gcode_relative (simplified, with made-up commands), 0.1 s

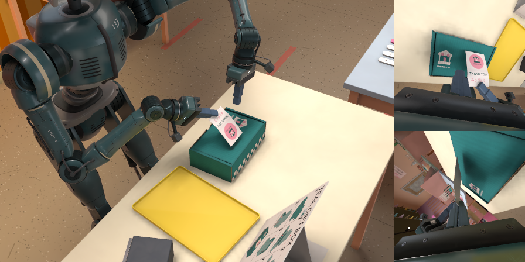R 407 162 175, 48 79 -39, -57 -6 -82, 0. L 437 247 189, 4 -25 -97, 13 -96 26, 0. Base. Camera 1135 -759 1179, -48 56 -68, 77 63 -3

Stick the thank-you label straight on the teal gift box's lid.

T1 G91 G1 X0.2 Y1.2 Z-13.5 A0.0 B0.0 C0.0 S0.0
T2 G91 G1 X0.8 Y-0.8 Z-0.5
